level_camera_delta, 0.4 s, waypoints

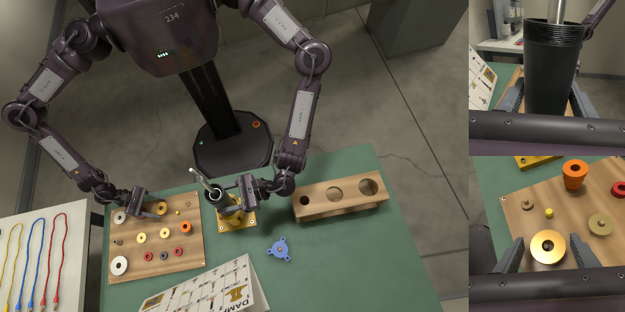R -521 994 251, 73 67 -13, -18 0 -98, 65. L -221 815 219, -98 10 -16, -16 0 99, 60. Base. Camera 1745, -19 89 40, 98 21 0

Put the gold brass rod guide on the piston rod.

R500502500500500500460 L499500500500500500490 B500500500
